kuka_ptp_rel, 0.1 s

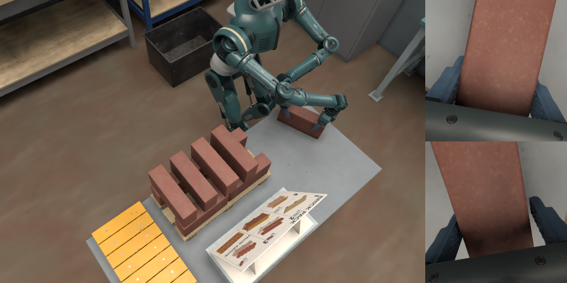R joints 73 -2 -93 45 -93 86 -144, 514 -6 95, -20 -4 -98, -18 98 0, 78. L joints 67 5 -107 104 -139 90 118, 363 -36 86, 42 8 -90, 19 -98 0, 67. Torso joints 391. Base. Camera 694 -1137 1536, -31 40 -86, 75 66 4

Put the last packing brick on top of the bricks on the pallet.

R: PTP_REL {A1 -0.11, A2 0.15, A3 -0.07, A4 0.23, A5 -0.05, A6 -0.13, A7 0.09}
L: GRIP(57.3)
